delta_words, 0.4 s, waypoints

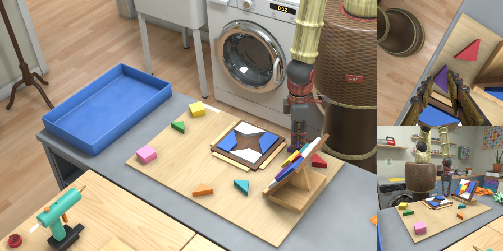R 238 1148 1236, 0 100 0, -13 0 -99, 33. Camera 1194, -7 64 76, 99 10 0

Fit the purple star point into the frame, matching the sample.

R left 17 up 33 away 6 cw 7 close 6
